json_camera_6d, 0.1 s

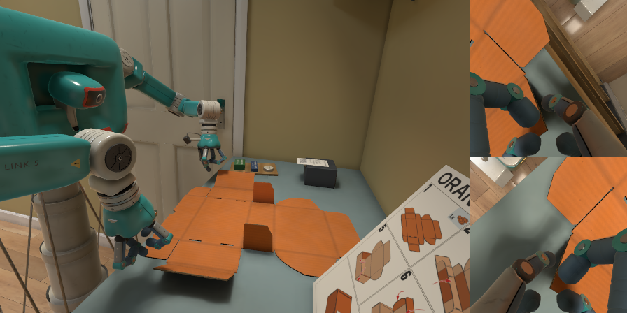R -174 180 458, 9 86 50, 98 1 -18, 6, tips 0 0 123, 20 0 91, 0 20 91, -20 0 91. L -95 44 886, 0 100 6, -98 -1 18, 6, tips 0 0 123, 19 0 91, 0 -19 91, -19 0 91. Base. Camera 373, 2 -95 -30
{"right": {"position": [-0.174, 0.180, 0.458], "rotation": [0.162, -0.507, 0.847, 0.983, 0.008, -0.183], "gripper": 0.006, "thumb": [0.000, 0.000, 0.123], "index": [0.020, 0.000, 0.091], "middle": [0.000, 0.020, 0.091], "ring": [-0.020, 0.000, 0.091]}, "left": {"position": [-0.095, 0.044, 0.886], "rotation": [-0.177, 0.063, -0.982, -0.984, -0.011, 0.177], "gripper": 0.006, "thumb": [0.000, 0.000, 0.123], "index": [0.019, 0.000, 0.091], "middle": [0.000, -0.019, 0.091], "ring": [-0.019, 0.000, 0.091]}, "base": [0.000, 0.000, 0.000]}

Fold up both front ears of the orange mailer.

{"right": {"position": [-0.177, 0.200, 0.489], "rotation": [0.162, -0.493, 0.855, 0.984, 0.014, -0.178], "gripper": 0.006, "thumb": [0.000, -0.001, 0.124], "index": [0.019, 0.000, 0.091], "middle": [0.000, 0.020, 0.091], "ring": [-0.019, 0.000, 0.091]}, "left": {"position": [-0.107, 0.078, 0.874], "rotation": [-0.173, 0.080, -0.982, -0.985, -0.018, 0.172], "gripper": 0.006, "thumb": [0.000, 0.001, 0.124], "index": [0.019, 0.000, 0.091], "middle": [0.000, -0.019, 0.091], "ring": [-0.019, 0.000, 0.091]}, "base": [0.000, 0.000, 0.000]}
